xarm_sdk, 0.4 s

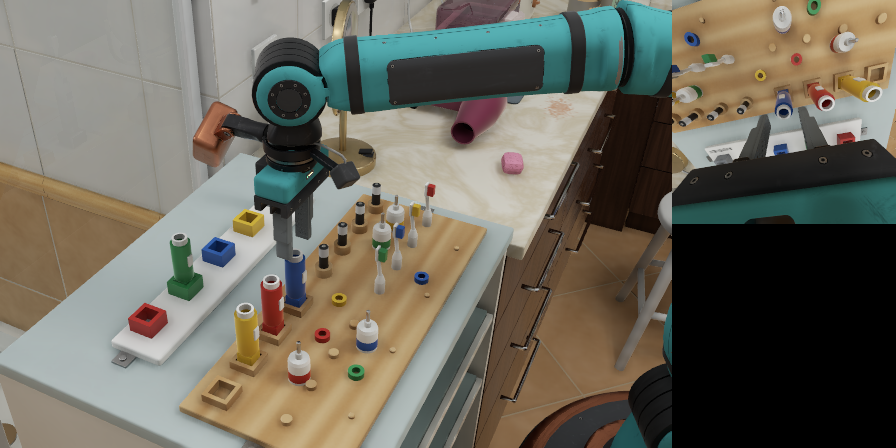R 530 390 117, 0 0 -100, -21 98 0, 40. Camera -32 1012 735, 51 -64 -58, -78 -63 1
arm.set_servo_cartesian([529.8, 390.0, 117.0, 179.9, 0.0, -167.7])
arm.set_gripper_position(311)

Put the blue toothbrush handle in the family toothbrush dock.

arm.set_servo_cartesian([529.8, 389.0, 88.9, 179.9, 0.0, -167.7])
